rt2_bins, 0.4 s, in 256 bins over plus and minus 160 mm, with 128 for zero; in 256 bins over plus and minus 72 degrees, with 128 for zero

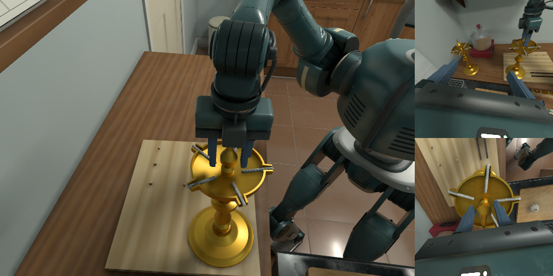R 507 -101 295, -1 -2 -100, -77 64 0, 43. L 385 218 419, 82 -44 -37, -56 -74 -37, 110. Base. Camera 740 126 667, -45 -55 -70, -79 62 1

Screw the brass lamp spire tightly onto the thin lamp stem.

0 128 128 128 129 129 205 155 128 128 128 128 128 128 0 128 128 128
